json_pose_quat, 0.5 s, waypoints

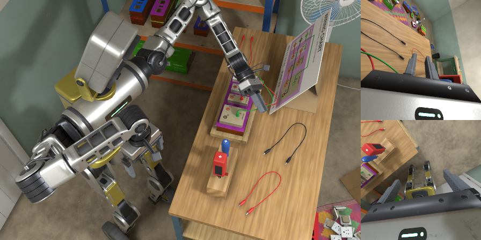R 330 -91 404, 0 0 -100, 0 -100 0, 110. L 415 415 179, 84 -35 -41, 2 -75 66, 22. Base. Camera 878 -436 1505, -42 39 -82, 75 66 -7
{"right": {"position": [0.330, -0.091, 0.404], "rotation": [0.000, -1.000, 0.000, -0.001], "gripper": 0.110}, "left": {"position": [0.415, 0.415, 0.179], "rotation": [0.308, 0.822, 0.178, 0.445], "gripper": 0.022}, "base": [0.000, 0.000, 0.000]}

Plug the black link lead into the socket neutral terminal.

{"left": {"position": [0.436, 0.396, 0.158], "rotation": [0.223, 0.833, 0.404, 0.305]}}
